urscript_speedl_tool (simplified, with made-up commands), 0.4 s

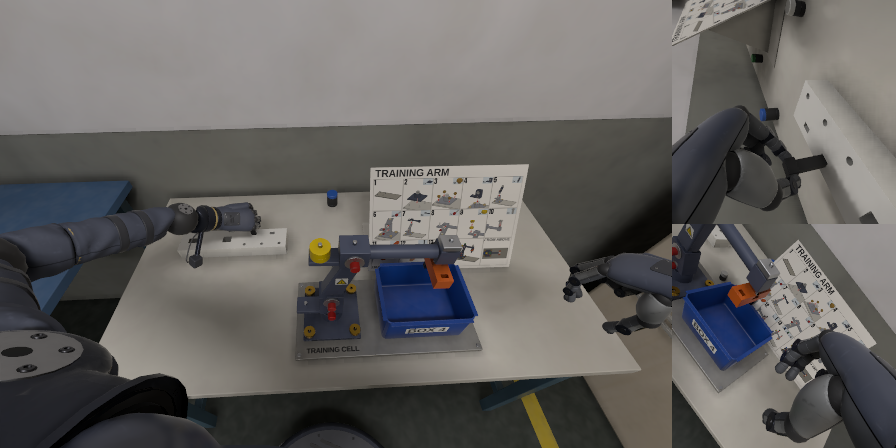R 390 407 188, 0 100 0, -43 0 90, 41, tips 15 18 124, 23 75 125, 6 75 126, -10 40 66, -21 39 60. L -254 628 558, -3 74 67, -100 0 -4, 6, tips 15 -30 124, 16 -60 125, 7 -44 70, -10 -40 62, -21 -39 56. Base. Head 19 48. Camera 719, 0 75 66, 100 0 0

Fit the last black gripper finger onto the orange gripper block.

right: speedl(in_tool([0.000, 0.000, 0.000, 0.00, 0.00, 0.00]), a=5)
right: rq_move(146)
right: set_thumb([0.000, 0.000, 0.000])
right: set_index([0.000, 0.000, 0.000])
right: set_middle([0.000, 0.000, 0.000])
right: set_ring([0.000, 0.000, 0.000])
right: set_little([0.000, 0.000, 0.000])
left: speedl(in_tool([-0.019, 0.000, -0.021, 0.00, 0.00, 0.00]), a=5)
left: rq_move(255)
left: set_thumb([0.000, 0.000, 0.000])
left: set_index([0.000, 0.000, 0.000])
left: set_middle([0.000, 0.000, -0.007])
left: set_ring([0.000, -0.001, -0.007])
left: set_little([-0.001, 0.000, -0.004])
set_base([0.000, 0.000, 0.000])
set_head([0.00, 0.00])
